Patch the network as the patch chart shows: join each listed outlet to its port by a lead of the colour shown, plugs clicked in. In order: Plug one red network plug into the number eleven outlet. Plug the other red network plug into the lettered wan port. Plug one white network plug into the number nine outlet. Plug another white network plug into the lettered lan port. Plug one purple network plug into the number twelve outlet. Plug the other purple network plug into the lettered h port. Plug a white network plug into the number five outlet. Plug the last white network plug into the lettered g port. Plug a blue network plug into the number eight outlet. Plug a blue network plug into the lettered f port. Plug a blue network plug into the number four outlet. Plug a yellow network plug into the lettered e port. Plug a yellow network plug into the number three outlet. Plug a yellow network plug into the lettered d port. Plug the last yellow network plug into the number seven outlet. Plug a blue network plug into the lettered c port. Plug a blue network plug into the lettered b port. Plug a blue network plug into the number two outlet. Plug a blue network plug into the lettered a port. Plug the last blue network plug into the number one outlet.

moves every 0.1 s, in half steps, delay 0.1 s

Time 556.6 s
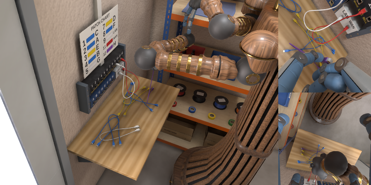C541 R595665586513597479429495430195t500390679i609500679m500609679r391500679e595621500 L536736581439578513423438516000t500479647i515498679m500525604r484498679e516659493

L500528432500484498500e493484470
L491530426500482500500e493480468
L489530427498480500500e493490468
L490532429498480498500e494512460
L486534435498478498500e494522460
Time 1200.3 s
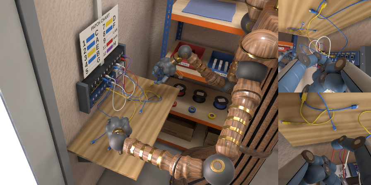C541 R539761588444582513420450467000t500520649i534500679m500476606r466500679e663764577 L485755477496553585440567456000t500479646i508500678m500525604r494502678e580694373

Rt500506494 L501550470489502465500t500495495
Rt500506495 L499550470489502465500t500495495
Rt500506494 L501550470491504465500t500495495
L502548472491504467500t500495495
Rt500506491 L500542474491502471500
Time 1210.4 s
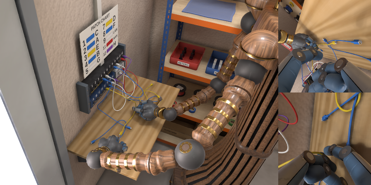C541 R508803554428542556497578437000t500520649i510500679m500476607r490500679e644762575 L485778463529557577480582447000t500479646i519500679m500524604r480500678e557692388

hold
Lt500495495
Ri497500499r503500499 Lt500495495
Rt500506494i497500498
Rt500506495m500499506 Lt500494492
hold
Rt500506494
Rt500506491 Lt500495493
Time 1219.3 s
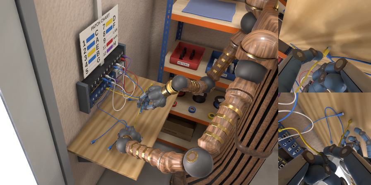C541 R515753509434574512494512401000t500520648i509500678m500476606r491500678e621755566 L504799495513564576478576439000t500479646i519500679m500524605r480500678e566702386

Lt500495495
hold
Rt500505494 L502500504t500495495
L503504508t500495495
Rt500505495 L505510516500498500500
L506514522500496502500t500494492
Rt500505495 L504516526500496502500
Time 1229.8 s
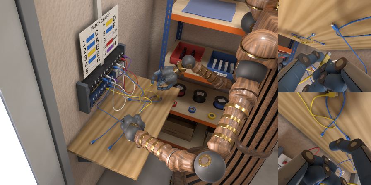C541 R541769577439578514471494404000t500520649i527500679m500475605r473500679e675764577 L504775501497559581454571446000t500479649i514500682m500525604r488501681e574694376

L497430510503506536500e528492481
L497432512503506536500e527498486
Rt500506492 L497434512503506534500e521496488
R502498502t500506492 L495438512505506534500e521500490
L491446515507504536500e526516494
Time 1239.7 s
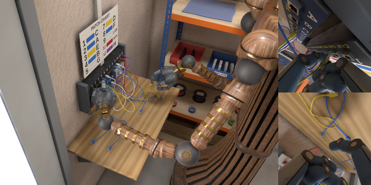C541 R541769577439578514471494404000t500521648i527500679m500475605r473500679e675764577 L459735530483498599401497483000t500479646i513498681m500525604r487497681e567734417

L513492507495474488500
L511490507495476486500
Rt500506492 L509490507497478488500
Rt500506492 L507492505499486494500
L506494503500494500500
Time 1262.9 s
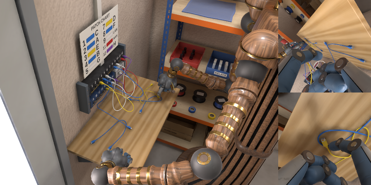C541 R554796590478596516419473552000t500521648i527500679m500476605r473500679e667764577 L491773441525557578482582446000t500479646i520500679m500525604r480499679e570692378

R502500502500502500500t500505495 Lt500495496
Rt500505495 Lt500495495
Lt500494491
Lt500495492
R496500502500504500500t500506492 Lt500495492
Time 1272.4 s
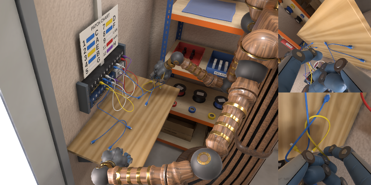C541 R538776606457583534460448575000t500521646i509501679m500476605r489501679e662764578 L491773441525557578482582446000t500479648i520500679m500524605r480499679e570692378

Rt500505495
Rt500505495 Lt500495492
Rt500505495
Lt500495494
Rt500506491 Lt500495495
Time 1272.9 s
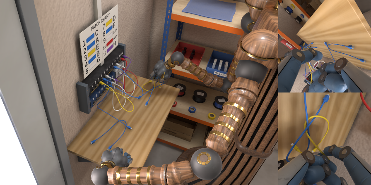C541 R538776606456583534459448575000t500520648i509501679m500476605r489501679e663764578 L491773441525557578482582446000t500479645i520500679m500525604r480499679e570692378

Lt500495495
R504494500502498502500 Lt500495495
R504488498504496502500 Lt500495495
R504480496504494504500t500505494 Lt500495496
R505472493507490505500 Lt500495495
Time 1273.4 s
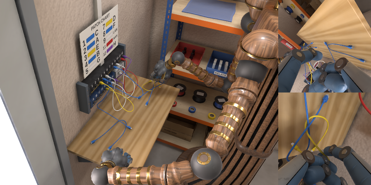C541 R538775606455582534459447574000t500521646i509501679m500475605r489501679e663764578 L491773441525557578482582446000t500479648i520500679m500525604r480499679e570692378

R507462491509486507500t500505495 Lt500494491
R505456490511484509500t500505495 Lt500495492
R505454490513484509500t500505495 Lt500495491
R505456490513484509500 Lt500495493
R505456490511484509500t500506492 Lt500495494
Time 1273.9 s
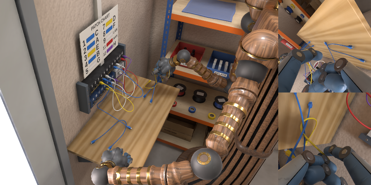C541 R539763603444575535453436561000t500520648i509501679m500476605r489501679e667764577 L491773441525557578482582446000t500479646i520500679m500524604r480499679e570692378

R507454489511484509500t500506491
R507454489511484511500 Lt500495495
R505456490511484511500t500505493 Lt500495495
R505460492511484509500 Lt500495495
R505464493509488507500t500505494
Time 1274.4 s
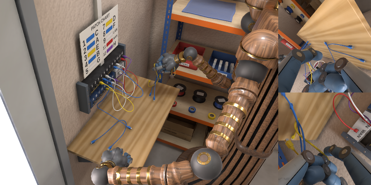C541 R539751599432566533451426546000t500521646i509501679m500475605r489501679e672764575 L491773441525557578482582446000t500479648i520500679m500525605r480499679e570692378

R504474496507492505500t500505495e503500492 Lt500495491
R502482498505494506500t500505495
R502490500502496504500t500505495 Lt500495492
hold
Rt500506492
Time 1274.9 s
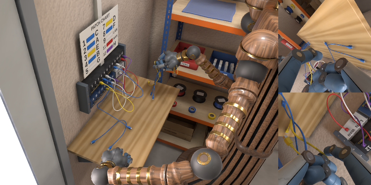C541 R539745598427561531451422539000t500520648i509501679m500476605r489501679e675764574 L491773441525557578482582446000t500479645i520500679m500525604r480499679e570692378

Rt500506491 Lt500495495
Lt500495495
Rt500505493 Lt500495495
Lt500495495
Rt500505494 Lt500495496
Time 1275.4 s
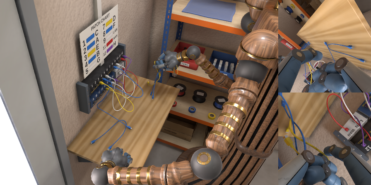C541 R539745598427561531451422539000t500521646i509501679m500475605r489501679e675764574 L491773441525557578482582446000t500479647i520500679m500525604r480499679e570692378

Rt500505495 Lt500495495
Rt500505495 Lt500494491
R504498500t500505495 Lt500495492
R503496494498498498500 Lt500495492
R503492488t500506492
R502486480498496496500t500506491
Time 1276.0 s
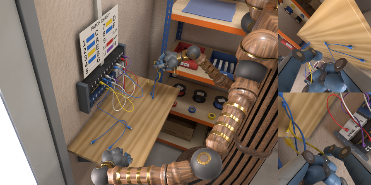C541 R539745598428562531451422539000t500520647i509501679m500476605r489501679e674764574 L491773441525557578482582446000t500479646i520500679m500524605r480499679e570692378

R504484472497496494500 Lt500495494
R503482464497494494500t500505493 Lt500495495
R502478454497492492500t500505494 Lt500495495
R501476446495490492500 Lt500495496
R501474440495488492500t500505495
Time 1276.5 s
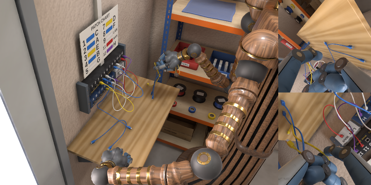C541 R540741588430566526445426538000t500521646i509501679m500475605r489501679e666764576 L491773441525557578482582446000t500479648i520500679m500525604r480499679e570692378

R500474436495488492500t500505495 Lt500494492
R498476436495488492500t500505495 Lt500495492
R496478436495488492500
R494480434495488494500t500506492 Lt500495493
R492482434496488496500t500506491
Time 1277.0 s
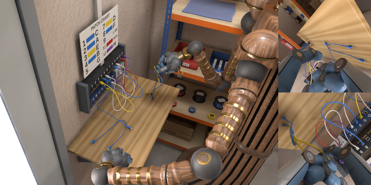C541 R539735569432572515436432534000t500520648i509501679m500476605r489501679e651764579 L491773441525557578482582446000t500479646i520500679m500524604r480499679e570692378

R492484434496486496500 Lt500495494
R490486435496488498500t500505493 Lt500495495
R486486435498488498500 Lt500495495
R484488435498488498500t500505495 Lt500495495
R480490435498490500500
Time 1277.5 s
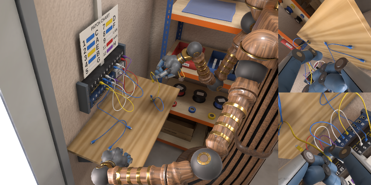C541 R535731550433574506430434529000t500521646i509501679m500475605r489501679e638761579 L491773441525557578482582446000t500479648i520500679m500525604r480499679e570692378

R478494438498492500500t500505495 Lt500495492
R478494438496490502500t500505495
R478494436496490502500 Lt500495492
R478494436498492502500t500506492
R476494438498492502500t500506491 Lt500495494
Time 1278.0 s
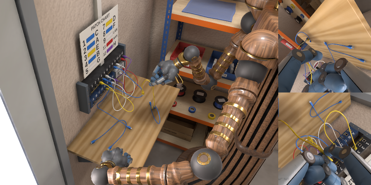C541 R529729533433574500428435524000t500520648i509501679m500476605r489501679e626757576 L491773441525557578482582446000t500479646i520500679m500524605r480499679e570692378

R476494438498490502500 Lt500495495
R479496444498492502500t500505493 Lt500495495
R484496451498494502500 Lt500495495
R489494461498494502500t500505494 Lt500495495
R489496469498494502500t500505495
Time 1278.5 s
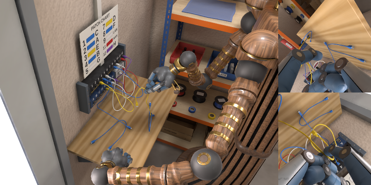C541 R521728514432573494428434519000t500521646i509501679m500475605r489501679e617753572 L491773441525557578482582446000t500479647i520500679m500525604r480499679e570692378

R492496477t500505495 Lt500495492
R497496484498496502500t500505495
R501498492 Lt500495492
Rt500506492
Rt500506491 Lt500495494
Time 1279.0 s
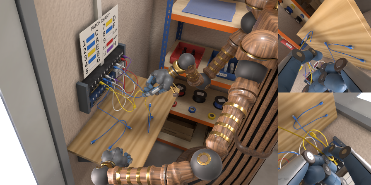C541 R519728508431572491428433517000t500520648i509501679m500476605r489501679e614752571 L491773441525557578482582446000t500479645i520500679m500524604r480499679e570692378

Lt500495495
R502498502t500505493 Lt500495495
Rt500505494 Lt500495495
Lt500495495
Rt500505495 Lt500495496
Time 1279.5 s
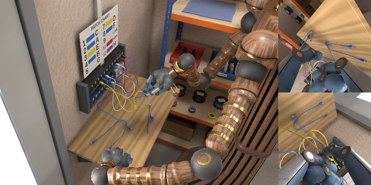C541 R519728508431572491428433517000t500521646i509501679m500475605r489501679e614752571 L491773441525557578482582446000t500479647i520500679m500525604r480499679e570692378

Rt500505495 Lt500495495
Rt500505495 Lt500494491
Lt500495492
Rt500506492 Lt500495491
Rt500506491 Lt500495493
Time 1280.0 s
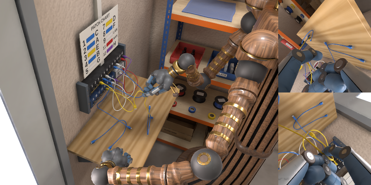C541 R519728508431572491428433517000t500520648i509501679m500476605r489501679e614752571 L491773441525557578482582446000t500479647i520500679m500524605r480499679e570692378

Lt500495494
Rt500505493
Lt500495495
Rt500505494 Lt500495495
Rt500505495 Lt500495495
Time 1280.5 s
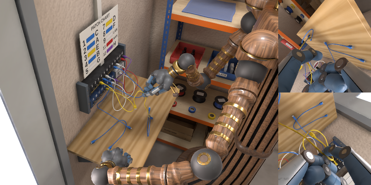C541 R519728508431572491428433517000t500521646i509501679m500475605r489501679e615752571 L491773441525557578482582446000t500479647i520500679m500525604r480499679e570692378

Rt500505495
Rt500505495 Lt500495491
hold
Rt500506492 Lt500495492
Rt500506491
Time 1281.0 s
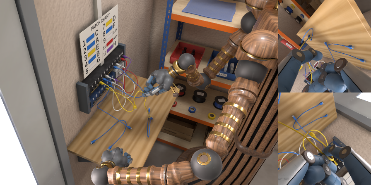C541 R519728508431572491428433517000t500521648i509501679m500476605r489501679e615752571 L491773441525557578482582446000t500479645i520500679m500524605r480499679e570692378

hold
Rt500505493 Lt500495495
Rt500505494 Lt500495495
Lt500495495
Rt500505495 Lt500495495
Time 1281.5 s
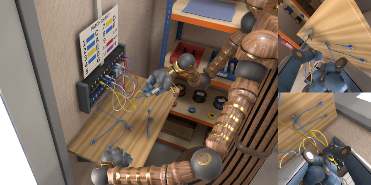C541 R519728508431572491428433517000t500521646i509501679m500475605r489501679e615752571 L491773441525557578482582446000t500479647i520500679m500525604r480499679e570692378

Rt500505495 Lt500495496
R502494502504498502500t500505495 Lt500495495
R502490502508494503500e484494505 Lt500494491
R502488504510490503500t500506492 Lt500495492
R502484504512488505500t500506491 Lt500495492
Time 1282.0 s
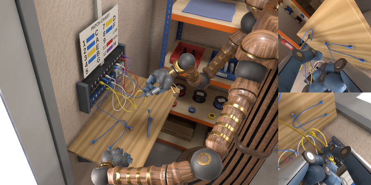C541 R519727508430571492428431512000t500521648i509501679m500476605r489501679e613751571 L491773441525557578482582446000t500479647i520500679m500524605r480499679e570692378

R502480502517486509500
R502476504521482510500t500505493
R502474504523480510500t500505494 Lt500495494
R502472504527480510500 Lt500495495
R502472504529478509500t500505495 Lt500495495
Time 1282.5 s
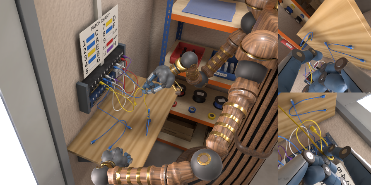C541 R518722509427568493433426490000t500521646i509501679m500475605r489501679e611750573 L491773441525557578482582446000t500479646i520500679m500525604r480499679e570692378

R500472504527478512500t500505495 Lt500495496
R502472504527478512500t500505495
R502470504529480509500 Lt500494492
R502472504529482509500t500506492 Lt500495492
R502472504529482509500t500506491
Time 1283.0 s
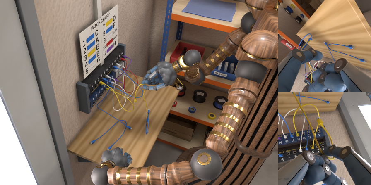C541 R518714510421562495446428457000t500521648i509501679m500476605r489501679e606747576 L491773441525557578482582446000t500479648i520500679m500524605r480499679e570692378

R502472504529480509500 Lt500495493
R502472504531480509500t500505493
R502474504531482509500t500505494 Lt500495494
R502472504531484509500 Lt500495495
R502472504531484509500t500505495e468476519 Lt500495495
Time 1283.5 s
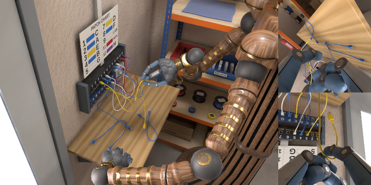C541 R517706510416554498465443426000t500521646i509501679m500475605r489501679e600744579 L491773441525557578482582446000t500479647i520500679m500525604r480499679e570692378

R502472504531484509500t500505495 Lt500495495
R502472504531484507500t500505495
R502474502531484507500 Lt500495492
R502476502529486507500t500506492
R502478504523490506500t500506491 Lt500495492
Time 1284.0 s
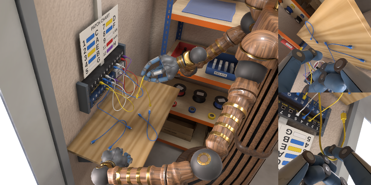C541 R517699511412548500480463409000t500521648i509501679m500476605r489501679e592737584 L491773441525557578482582446000t500479647i520500679m500524605r480499679e570692378

R502482504518492504500
R502486502516492505500t500505493 Lt500495494
R504488502512494503500 Lt500495495
R504492504506496501500t500505495 Lt500495495
Lt500495495
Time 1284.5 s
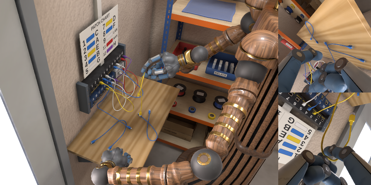C541 R517695511410544501489480403000t500521646i509501679m500475605r489501679e588733587 L491773441525557578482582446000t500479646i520500679m500525604r480499679e570692378

R502498502t500505495 Lt500495495
Rt500505495
Lt500495492
Rt500506492
Rt500506491 Lt500495492
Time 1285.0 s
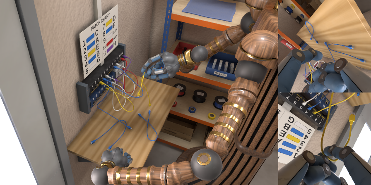C541 R517694511410544501490481402000t500521648i509501679m500476605r489501679e588733588 L491773441525557578482582446000t500479646i520500679m500524605r480499679e570692378

hold
Rt500505493 Lt500495494
Lt500495495
Rt500505494 Lt500495495
Rt500505495 Lt500495495
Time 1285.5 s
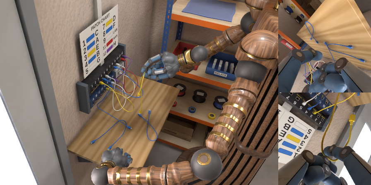C541 R517694511410544501490481402000t500521646i509501679m500475605r489501679e588733588 L491773441525557578482582446000t500479646i520500679m500525604r480499679e570692378

Rt500505495 Lt500495495
Rt500505495 Lt500495496
Lt500495495
Rt500506492 Lt500494491
Rt500506491 Lt500495492
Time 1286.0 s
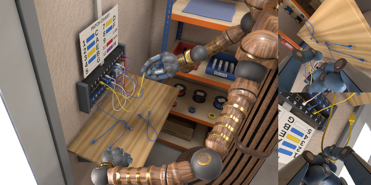C541 R517694511410544501490481402000t500521648i509501679m500476605r489501679e588733588 L491773441525557578482582446000t500479649i520500679m500524605r480499679e570692378

Lt500495491
Rt500505493 Lt500495493
Rt500505494 Lt500495494
hold
Rt500505495 Lt500495495
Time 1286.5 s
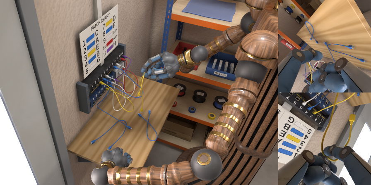C541 R517694511410544501490481402000t500521646i509501679m500475605r489501679e588733588 L491773441525557578482582446000t500479646i520500679m500525604r480499679e570692378

Rt500505495 Lt500495495
Rt500505495 Lt500495495
hold
Rt500506492 Lt500495491
Rt500506491
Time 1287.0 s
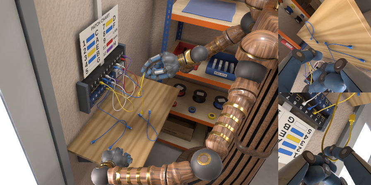C541 R517694511410544501490481402000t500521648i509501679m500476605r489501679e588733588 L491773441525557578482582446000t500479648i520500679m500524605r480499679e570692378

Lt500495492
Rt500505493
Rt500505494
Lt500495495
Rt500505495 Lt500495495
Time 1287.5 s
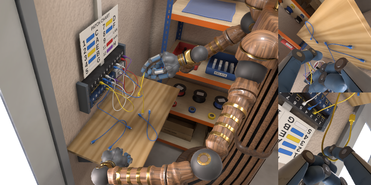C541 R517694511410544501490481402000t500521646i509501679m500475605r489501679e588733588 L491773441525557578482582446000t500479646i520500679m500525604r480499679e570692378

Rt500505495 Lt500495495
Rt500505495 Lt500495495
Lt500495496
Rt500506492 Lt500495495
Rt500506491 Lt500494491
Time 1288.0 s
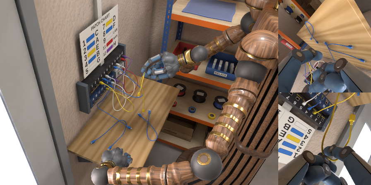C541 R517694511410544501490481402000t500521648i509501679m500476605r489501679e588733588 L491773441525557578482582446000t500479648i520500679m500524605r480499679e570692378

Lt500495492
Rt500505493 Lt500495492
Rt500505494
hold
Rt500505495 Lt500495494
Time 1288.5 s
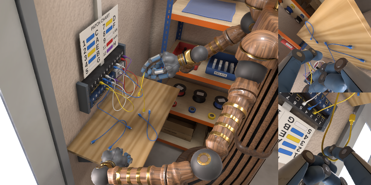C541 R517694511410544501490481402000t500521646i509501679m500475605r489501679e588733588 L491773441525557578482582446000t500479646i520500679m500524604r480499679e570692378

Rt500505495 Lt500495495
Rt500505495 Lt500495495
Lt500495496
Rt500506492
Rt500506491 Lt500494492
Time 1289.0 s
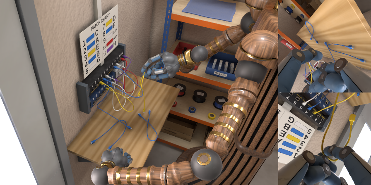C541 R517694511410544501490481402000t500521648i509501679m500476605r489501679e588733588 L491773441525557578482582446000t500479648i520500679m500524605r480499679e570692378

Lt500495492
Rt500505493
R504498500t500505494 Lt500495493
R506498495502496500500
R505498492502492502500t500505495 Lt500495494
R505498490500490502500t500505495 Lt500495495
R507498487500486500500t500505495 Lt500495495
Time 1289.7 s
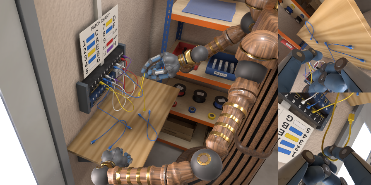C541 R517694510410544499492482402000t500521647i509501679m500475604r489501679e588733588 L491773441525557578482582446000t500479646i520500679m500525604r480499679e570692378

R507498483500484500500 Lt500495495
R506498479500482500500t500506492
R506498477500480500500t500506491 Lt500495492
R506498475498478500500
R507498471498474500500t500505493 Lt500495492
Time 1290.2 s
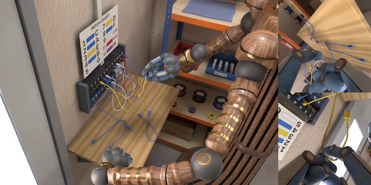C541 R518694504411544485507482402000t500521646i509501679m500476605r489501679e589734590 L491773441525557578482582446000t500479647i520500679m500524605r480499679e570692378

R507498469500470500500t500505494
R507498465500468502500 Lt500495494
R507498461500466500500t500505495 Lt500495495
R507498461500466500500t500505495e496492526 Lt500495495
R507496465498466500500t500505495 Lt500495495
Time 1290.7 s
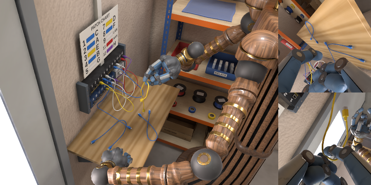C541 R519695493419544461534482408000t500521647i509501679m500475604r489501679e591735595 L491773441525557578482582446000t500479646i520500679m500525604r480499679e570692378

R505498469498470500500 Lt500495495
R505498471498474500500t500506492
R506498473500476500500t500506491 Lt500495492
R504498478500478500500
R502498482500480500500t500505493 Lt500495492
